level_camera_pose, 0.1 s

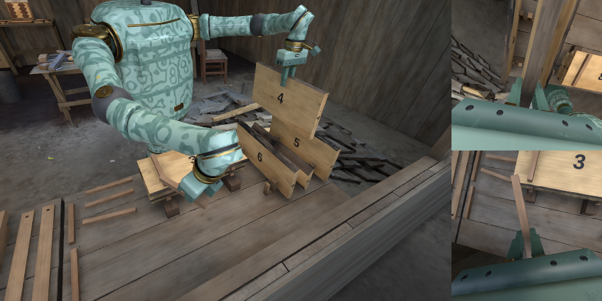R -71 441 376, -33 91 24, 57 0 82, 15. L 248 303 835, -1 100 0, -87 -1 -49, 20. Base. Camera 671, 2 61 79, 100 -3 0
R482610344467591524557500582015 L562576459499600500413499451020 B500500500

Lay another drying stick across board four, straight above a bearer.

R482610344467591524557500582000 L562575459499600499413499452000 B494507480
